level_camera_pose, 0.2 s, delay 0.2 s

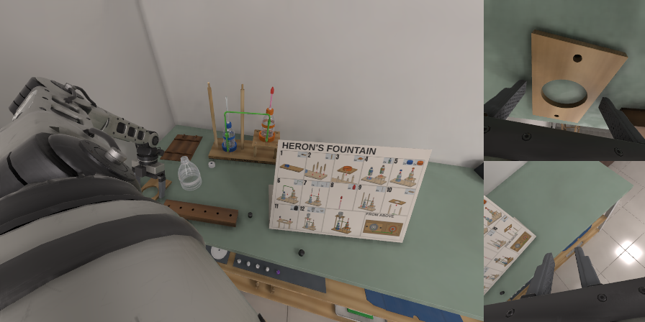R 501 188 -33, 40 82 41, 71 0 -71, 31. L -365 552 416, -14 91 -38, 93 0 -36, 110. Base. Head 45 43. Camera 570, 0 69 73, 100 0 0
R625547242540582541571500429031 L409638354486591462593500464110 B500500500 E500500

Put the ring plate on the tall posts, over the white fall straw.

L409638354485591462593500464070 E499500
